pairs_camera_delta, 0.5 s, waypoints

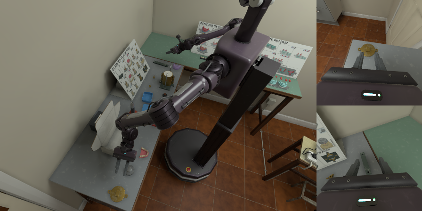R 99 -482 1518, -67 1 75, 59 -60 54, 59. L -194 343 888, -23 97 3, -97 -23 8, 33. Base. Camera 1039, 8 -62 -78

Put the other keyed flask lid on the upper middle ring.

R: position x=+0 y=+0 z=+0 | L: position x=-17 y=+95 z=+23 rotation rx=+0.2 ry=-1.2 rz=-1.0 | base forward=+0 left=+0 turn_left=+0.0
